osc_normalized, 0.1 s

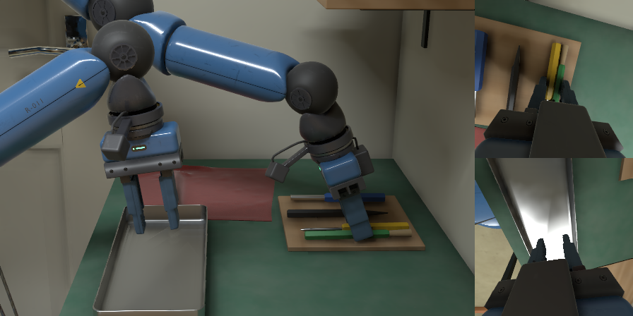R 454 -122 85, 15 2 -99, 98 10 15, 34. L 729 17 26, 35 5 -93, 14 -99 0, 29. Base. Camera 631 -981 464, -8 94 -32, 100 8 0

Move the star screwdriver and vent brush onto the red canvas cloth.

[0.000, 0.000, 0.000, 0.000, 0.000, 0.000, 0.28, 0.000, 0.000, 0.000, 0.000, 0.000, 0.000, 0.50, 0.000, 0.000, 0.000]
